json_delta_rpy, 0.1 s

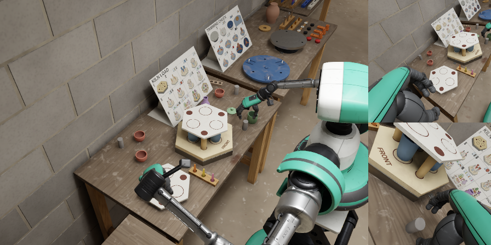R 475 -394 94, 0 1 -100, 86 51 0, 56, tips 15 11 124, 24 82 125, 6 82 125, -10 41 66, -22 39 59. L 374 416 458, -18 -29 -94, -87 50 1, 26, tips 15 -26 124, 24 -67 125, 6 -68 125, -10 -40 66, -21 -39 60. Base. Camera -38 897 1322, 43 -59 -68, -82 -58 -1

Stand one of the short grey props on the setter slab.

{"right": {"position": {"x": 0.1, "y": 0.5, "z": -3.7}, "grip": 0.54, "thumb": {"thumb_x": 0.0, "thumb_y": 3.0, "thumb_z": 0.0}, "index": {"index_x": 0.0, "index_y": -2.6, "index_z": 0.0}, "middle": {"middle_x": 0.0, "middle_y": -3.1, "middle_z": 0.0}}, "left": {"grip": 0.27}}
